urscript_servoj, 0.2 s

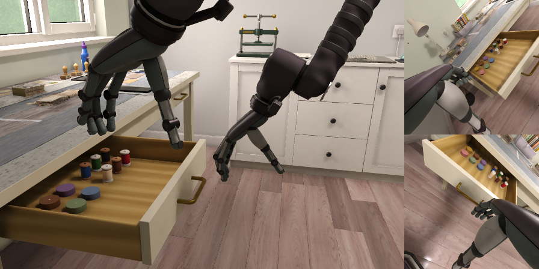R joints -19 42 10 119 -85 26 82, 533 53 74, -22 -8 -97, 92 31 -24, 114, tips 15 -24 137, 21 109 141, 4 109 141, -13 110 136, -28 111 118. L joints 8 3 -3 113 -21 25 -2, 550 395 267, 0 0 -100, -100 0 0, 114, tips 15 24 137, 21 -109 141, 4 -109 141, -13 -110 136, -28 -111 118. Torso joints 377. Camera 217 728 423, 53 -78 -33, -83 -56 0
servoj([-0.3248, 0.7331, 0.1697, 2.0838, -1.4768, 0.4625, 1.4353]) # right
rq_move(0) # right
set_thumb([0.015, -0.024, 0.137]) # right
set_index([0.021, 0.109, 0.141]) # right
set_middle([0.004, 0.109, 0.141]) # right
set_ring([-0.013, 0.110, 0.136]) # right
set_little([-0.028, 0.111, 0.118]) # right
servoj([0.1419, 0.0505, -0.0583, 1.9783, -0.3618, 0.4279, -0.0401]) # left
rq_move(0) # left
set_thumb([0.015, 0.024, 0.137]) # left
set_index([0.021, -0.109, 0.141]) # left
set_middle([0.004, -0.109, 0.141]) # left
set_ring([-0.013, -0.110, 0.136]) # left
set_little([-0.028, -0.111, 0.118]) # left
set_torso([0.377])

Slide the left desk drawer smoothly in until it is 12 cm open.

servoj([-0.3717, 0.8433, 0.1726, 2.0233, -1.5030, 0.4670, 1.4854]) # right
servoj([0.1422, 0.0507, -0.0580, 1.9776, -0.3597, 0.4288, -0.0417]) # left
